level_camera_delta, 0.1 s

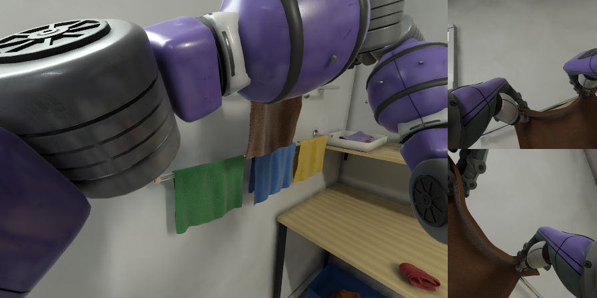R 218 -74 591, -20 53 82, -36 -82 44, 0, tips 15 39 127, 25 50 126, 9 52 128, -10 43 56. L 96 -74 465, -20 53 82, 37 82 -44, 0, tips 14 -38 126, 24 -52 126, 4 -50 126, -10 -43 56. Base. Head 0 15. Camera 1397, 0 26 97, 100 0 0

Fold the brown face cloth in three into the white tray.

R500500500500500500500t502527491i496489496m497486493r500499501 L500500499500500500500t502476491i497509496m501511494r500500500 B500500500 E500501
